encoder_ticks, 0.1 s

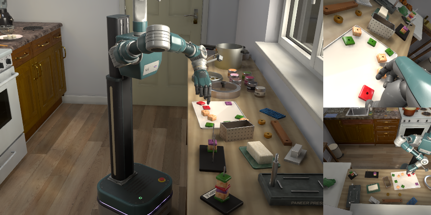R joints 117 22 -114 119 79 -94 146, 472 -41 913, 8 6 -99, 63 -78 0, 30, tips 15 15 125, 15 78 125, 6 44 74, -10 40 66, -21 39 60. Torso joints 586. Base. Camera 1142 -1424 1500, -51 77 -38, 83 56 1
3374,2302,754,3408,2950,974,3712,30,15,15,125,15,78,125,6,44,74,-10,40,66,-21,39,60,586,0,0,2048

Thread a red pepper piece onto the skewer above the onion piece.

3361,2296,749,3410,2941,978,3725,30,16,15,125,15,77,125,6,44,74,-10,39,66,-21,40,59,586,0,0,2048
